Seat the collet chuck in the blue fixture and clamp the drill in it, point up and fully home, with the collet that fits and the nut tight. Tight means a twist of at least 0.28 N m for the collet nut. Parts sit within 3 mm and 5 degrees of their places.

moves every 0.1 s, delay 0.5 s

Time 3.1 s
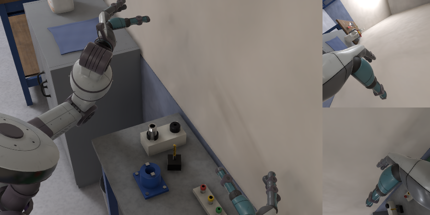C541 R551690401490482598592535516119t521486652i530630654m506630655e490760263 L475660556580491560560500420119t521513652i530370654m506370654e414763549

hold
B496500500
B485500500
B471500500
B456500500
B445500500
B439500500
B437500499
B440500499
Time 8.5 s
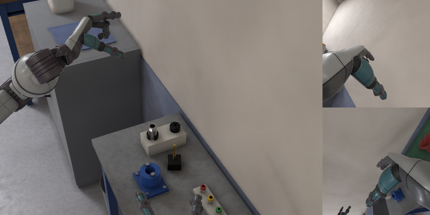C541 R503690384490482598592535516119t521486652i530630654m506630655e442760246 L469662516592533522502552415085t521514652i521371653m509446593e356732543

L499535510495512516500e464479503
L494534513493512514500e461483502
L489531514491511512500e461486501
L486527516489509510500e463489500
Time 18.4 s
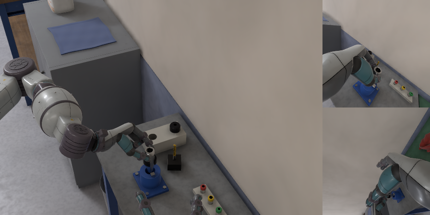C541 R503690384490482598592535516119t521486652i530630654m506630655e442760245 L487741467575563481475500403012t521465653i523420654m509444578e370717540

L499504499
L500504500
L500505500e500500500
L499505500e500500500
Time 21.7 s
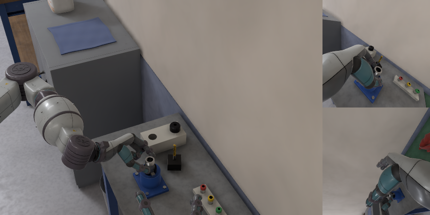C541 R503690384490482598592535516119t521486652i530630654m506630655e442760245 L487751467575563481475500403028t522476653i522409655m508445589e370721540

L548510484502514505500e527499487
L547511484502514504500e527500486
L546514483503514504500e528501485
L543516484503513504500e528502484
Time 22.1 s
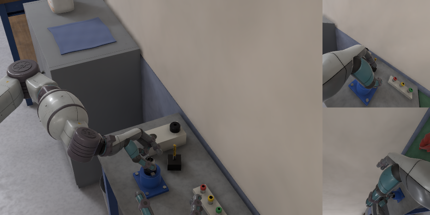C541 R503689384490482598592535516119t521486652i530630654m506630655e442760245 L497745463571566475466501406028t522476653i522409655m508445592e377717537

L537516486503511503500e525503485
L527514488502509502500e517503489
L517512491501506501500
L509508495500503500500
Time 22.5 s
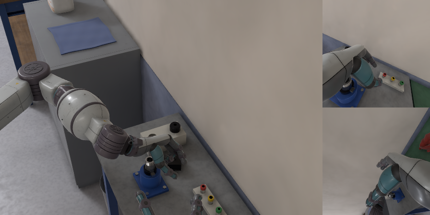C541 R503690384490482598592535516119t521486652i530630654m506630655e442760245 L517750456559573464448500415028t522476653i522409655m509446593e389717531

L504506498500501500500
L502502499
hold
hold
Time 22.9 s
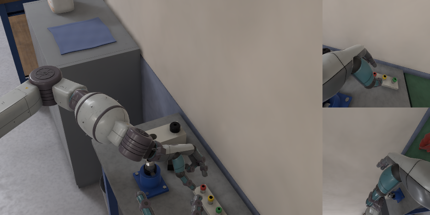C541 R504690384490482598592535516119t521486652i530630654m506630655e442759245 L530756450549577459435500424028t522476653i522409655m509446593e398718526

hold
L504507496t500497500i500503500
L508514493t500495500i500504500
L512519490i500504500
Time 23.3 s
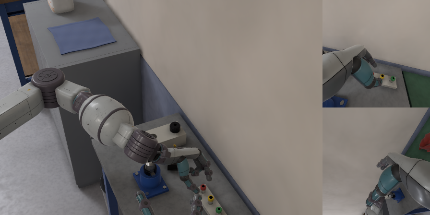C541 R503690384490482598592535516119t521486652i530630654m506630655e442760245 L532758449548577458434500425028t522476653i522409655m509446593e399719526

L512518491t499496500i500504500e512508491
L510516491t499497500i500504500e509506493
L508512494t500497500i501504500e507507494
L505508495t500496500i500505500e506504495
L503506497t500496500i500504500
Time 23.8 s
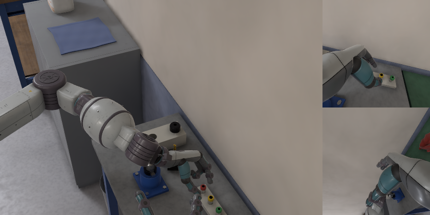C541 R503690384490482598592535516119t521486652i530630654m506630655e442760245 L534762447548577458434500425023t522472653i522411655m509446593e402721523

Lt500496500i500504500
Lt500496500i501505500
Lt500496500
L500500500t500496500i501505500
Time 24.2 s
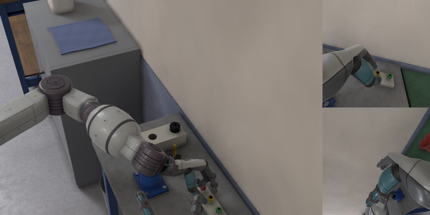C541 R503690384490482598592535516119t521486652i530630654m506630655e442760245 L538768443548577458434500425017t521468653i523416655m509446593e405724520

Lt500496500i500504500
Lt500499500i499500500
Lt500497499i500504499m500500499
Lt500493498i501508498m500501496
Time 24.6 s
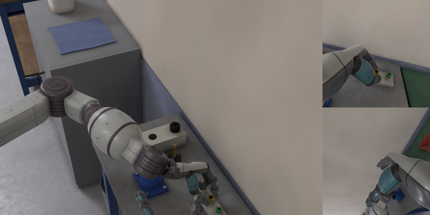C541 R503690384490482598592535516119t521486652i530630654m506630655e442760245 L538769443548577458434500425009t521463653i524422655m509446593e406724520

Lt501489497i502512496
Lm500500496
Lt501488497i502511497m500500496
Lm500500496
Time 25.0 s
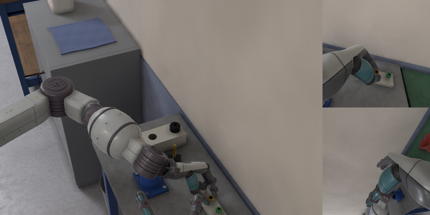C541 R503690384490482598592535516119t521486652i530630654m506630655e442760245 L538769443548577458434500425006t522461653i523423655m509445593e406724520

L500499500m500500496
L500492500m500500496
L500484500
L498473501t502489497m500500496e497486503
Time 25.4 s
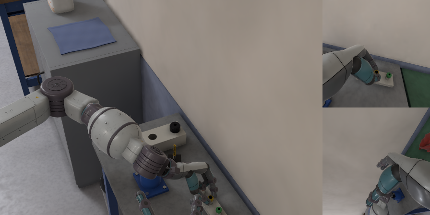C541 R503690384490482598592535516119t521486652i530630654m506630655e442760245 L538769443548577458434500425004t521460653i524426654m509446588e406724520

L495465502500499500500e496481504
L487458506e489478509
L478458509500499500500m500498498e483479513
L470461514500498500500e475480518
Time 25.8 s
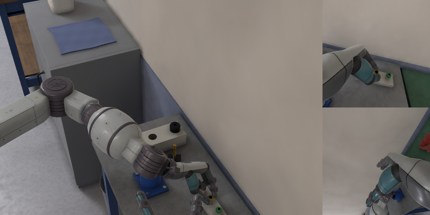C541 R503690384490482598592535516119t521486652i530630654m506630655e442760245 L539767443548577458434500425003t521460653i524425655m509446583e406723520

L464468516e472485519
L460473519500499501500e467488521
L457478520500499501500e464490521
L455482521500499500500e461491520
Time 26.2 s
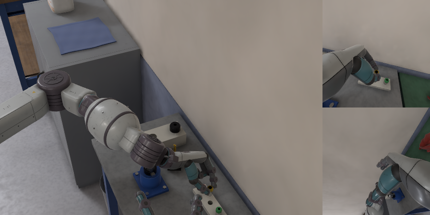C541 R503690384490482598592535516119t521486652i530630654m506630655e442760245 L535752445549577459435501424003t521460653i524425655m509446580e402715523

L454486521500499500500e459493519
L453490521500499501500e456496519
L454494521500499501500e454498518
L459499519500499501500
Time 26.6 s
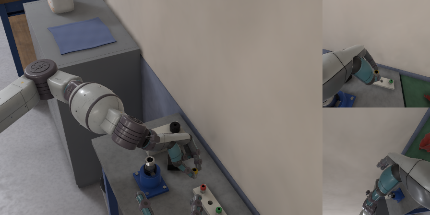C541 R503690384490482598592535516119t521486652i530630654m506630655e442760245 L520739452550577460437501422004t521460653i524425655m509444578e388709532

L465503516499499501500
L477508510
L488510506500500501500t503489497
L496509502
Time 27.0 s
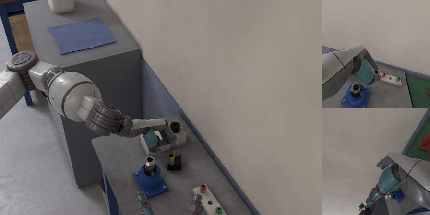C541 R503689384490482598592535516119t521486652i530630654m506630655e442760245 L501733460552576461439501421004t521460653i524425655m509444578e370708540

L499505501
hold
hold
hold
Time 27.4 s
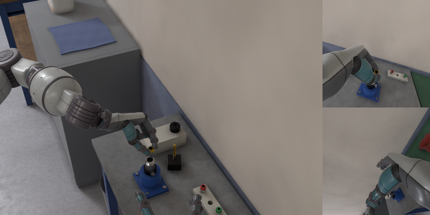C541 R503689384490482598592535516119t521486652i530630654m506630655e441760245 L488735466552576461440500420004t521460653i524425655m509444578e359710543

L500501500500500501500
L501501501500499502500
L501502501500499502500
L501504501
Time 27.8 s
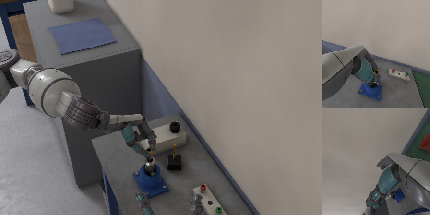C541 R503690384490482598592535516119t521486652i530630654m506630655e441760245 L487736467551577462440500420004t522460653i524425655m509444578e358710544

L500506501
L500506501
L500506500
L500506500
L500506500
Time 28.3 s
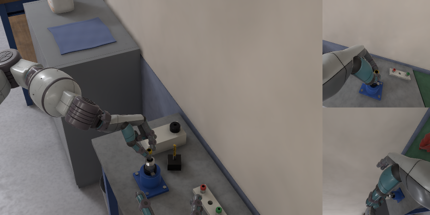C541 R503690384490482598592535516119t521486652i530630654m506630655e441760245 L488737467550578462441499420004t522460653i524425655m509444578e359710543

L500505500
L500505500e500500500
L500506500e500500500
L500506500e500501500
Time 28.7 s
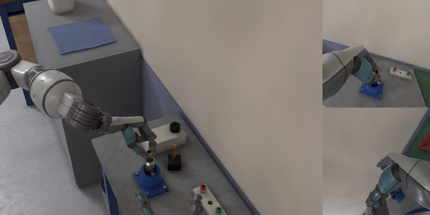C541 R503690384490482598592535516119t521486652i530630654m506630655e441760245 L488740467550578462441499420004t522460653i524425655m509444578e359711543

L500505500e500502500
L500506500e498501501
L500506500
L500506500
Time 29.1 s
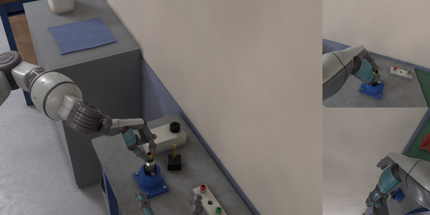C541 R503690384490483598592535516119t521486652i530630654m506630655e442760245 L488742467550578462441499420004t522460653i524425655m509444578e359712543

L500506500
L500500500
hold
hold
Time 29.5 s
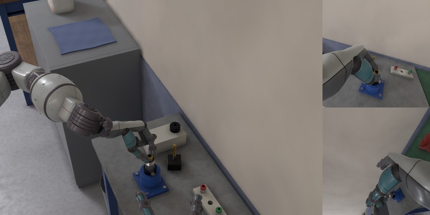C541 R503689384490482598592535516119t521486652i530630654m506630655e441759245 L488745467550578462441499420004t522460653i524425655m509444578e359712543

hold
hold
hold
L500500500t502491498i501510497
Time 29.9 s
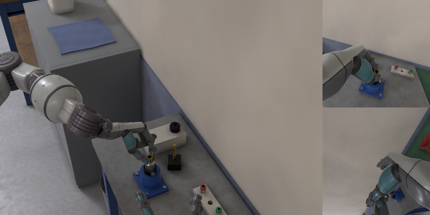C541 R503690384490482598592535516119t521486652i530630654m506630655e441759245 L488745467550578462441499420004t522460653i524425655m509444578e359713544

Lt500496499i500504499
L500499500t500501500i500499500
hold
Li500499500
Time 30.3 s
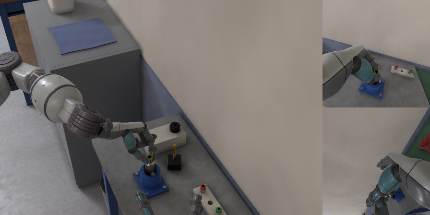C541 R503690384490482598592535516119t521486652i530630654m506630655e441759245 L488745467550578462441499420004t522460653i524425655m509444578e359713544

Lt500501500
Lt500502500i500498500
Lt500506500i499493500m500500502
Lt500507500i499493500m500502505
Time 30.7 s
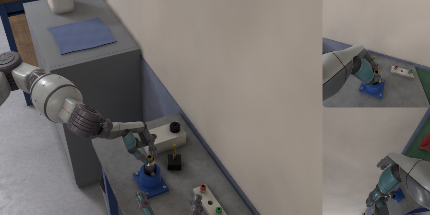C541 R503690384490482598592535516119t521486652i530630654m506630655e441759245 L488745467550578462441499420007t522461653i524424655m509444578e359713544

Lt500505500m500500507
L500498500t500499500i500500499m500500507
L500491500t500502500i500498499m500500504
L501484504499500499500t500505500i499494500m500500503
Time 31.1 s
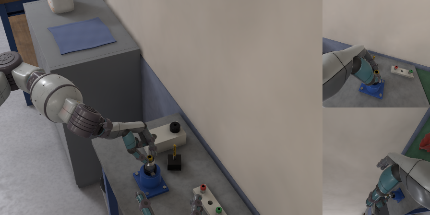C541 R503690384490482598592535516119t521486652i530630654m506630655e441759245 L488745467550578462441499420011t522464653i524421655m509444579e359713543

L503482518498501497500m500500503
L506487533497501495500
L508499543496501494500m500500503e469507506
L510512545495500494500e471510505
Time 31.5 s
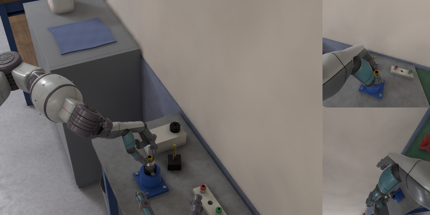C541 R503690384490482598592535516119t521486652i530630654m506630655e441759245 L488744467550578462441499420016t522467653i523416654m509445587e359712543

L512521544496500494500m500500502e474511504
L514526539496500493500m500501502
L514529528496500494500
L513529517497500495500
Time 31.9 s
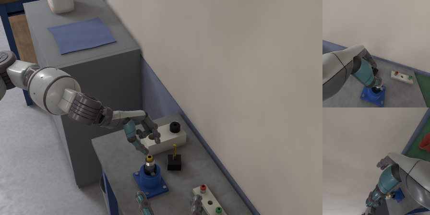C541 R503690384490482598592535516119t521486652i530630654m506630655e441760245 L490739478554573459439499420024t522473653i522411655m509445590e350713545

L512522506498500496500
L509515500499500497500
L505507498
L501503499
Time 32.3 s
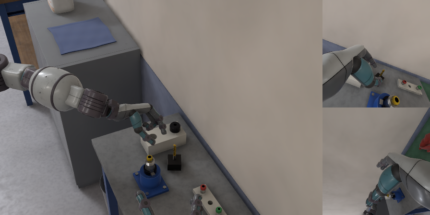C541 R503690384490482598592535516119t521486652i530630654m506630655e441759245 L496748493559566454439499421024t522473653i522410655m509446593e342718546

hold
L500501500
hold
hold
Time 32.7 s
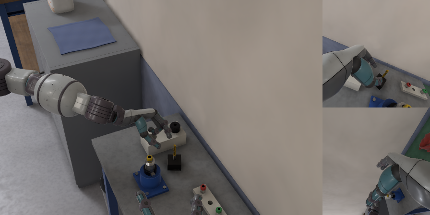C541 R503690384490482598592535516119t521486652i530630654m506630655e441759245 L500755495562563452439500421024t522473653i522410655m509446593e344722546

hold
L506504496499500500500t500498500i500503500
L512509492t500495500i501506500e515501498
L515513488
L516514488t499496500i500506500
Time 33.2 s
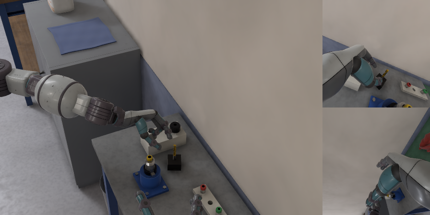C541 R503690384490482598592535516119t521486652i530630654m506630655e441759245 L500755495562563453439501421024t522473653i522410655m509446593e344722546

L513513490t500497500i500506500
L510511492t500497500i500506500
L506507495t500496500i501506500
L504504497t500496500i501506500
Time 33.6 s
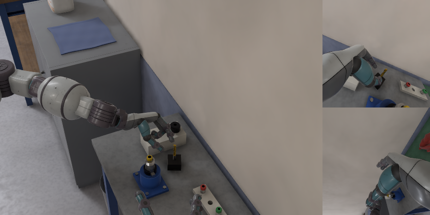C541 R503690384490483598592535516119t521486652i530630654m506630655e441759245 L504758492562562452439500421017t522469653i523415655m509446593e349723545

L502501499t500496500i501506500
Lt500496500i501506500
L500500500t500496500i501506500
Lt500496500i501506500
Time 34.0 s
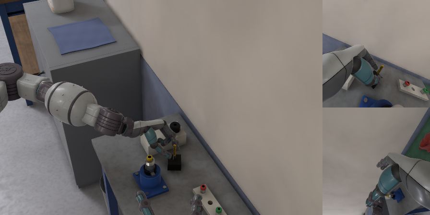C541 R503690384490482598592535516119t521486652i530630654m506630655e441759245 L508763488562562452439500421010t522465653i523422655m509446593e355726544

Lt499496500i500506500
Lt499500500i500502499
Lt500496499i501506498m500500499
Lt501491497i502509496m500500496
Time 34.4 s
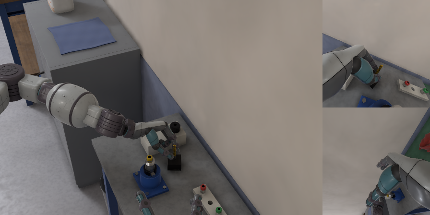C541 R503690384490482598592535516119t521486652i530630654m506630655e441759245 L509763488562562452439500421002t522460653i525430655m509446593e355726544

Lt502486496i502510496
Li501509496m500500496
Lt501487496i501509496m500500496
Lm500500496
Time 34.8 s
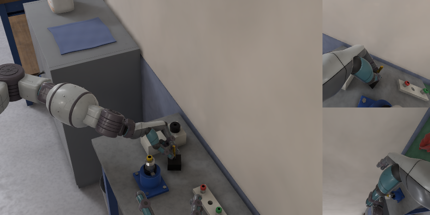C541 R503690384490482598592535516119t521486652i530630654m506630655e441759245 L509763488562562452439500421000t521460654i525434655m509446593e355726544

Li502508496m500500496
hold
L500499500i502509496m500500496
L500492500
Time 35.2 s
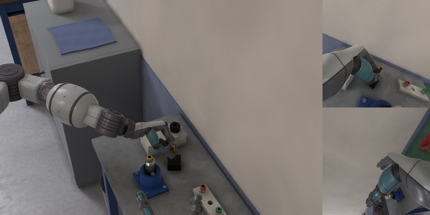C541 R503690384490482598592535516119t521486652i530630654m506630655e441759245 L509763488562562452439500421000t521459653i525435655m509446587e355726544

L500483501i501512496m500500497
L500471500t502490498m500499497e500487501
L499461500e500482501
L497453497499501501500e499479501
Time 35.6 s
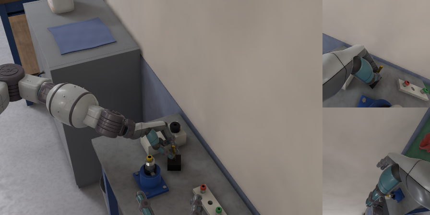C541 R503690384490482598592535516119t521486652i530630654m506630655e441759245 L509763488562562452439500421000t521457652i525433655m509446583e355726544

L493449494498502502500e497479501
L487450487498503502500e495478501
L480454481498503502500
L473463474497503503500
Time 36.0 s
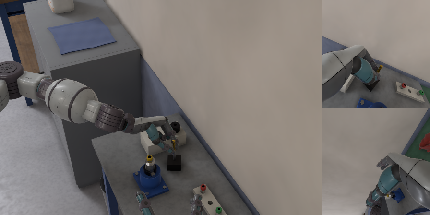C541 R503690384490482598592535516119t521486652i530630654m506630655e442760245 L509752488562562452439500421000t521457653i525433655m509445579e355722544

L468472470497503503500
L469483471498502503500
L473494474498502502500e490494502
L482504482499502502500
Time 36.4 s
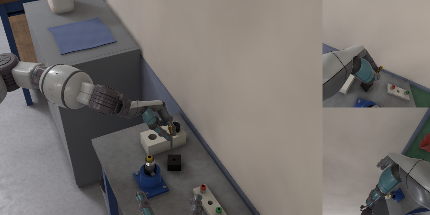C541 R503689384490482598592535516119t521486652i530630654m506630655e441759245 L504732483559562449437496423000t521457653i525433655m509445579e353713545

L490510490
L497509497499501501500
L500506500
L500502500
